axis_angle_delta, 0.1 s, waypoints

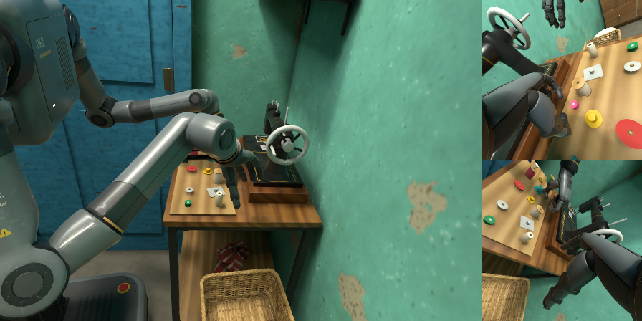R 519 -125 135, 30 -16 -94, 49 87 1, 96, tips 17 -13 122, 29 106 123, 6 107 125, -18 107 121. L 530 150 51, 2 -2 -100, -60 80 -3, 18, tips 17 -23 107, 26 -70 109, 6 -44 75, -13 -40 67. Base. Camera 332 -662 548, 26 82 -50, 96 -25 10

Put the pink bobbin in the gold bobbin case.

right position: 0.0 0.0 0.0; rotation: -0.19 0.16 -0.97 0.6; thumb: 0.0 0.0 0.0; index: 0.0 0.0 0.0; middle: 0.0 0.0 0.0; ring: 0.0 0.0 0.0
left position: -0.3 -1.6 -2.0; rotation: -0.18 0.16 -0.97 2.1; gripper: 1.8; thumb: 0.1 0.0 -0.1; index: 0.0 0.0 0.1; middle: 0.0 0.0 -0.1; ring: 0.0 0.0 0.0
base: 0.0 0.0 0.0
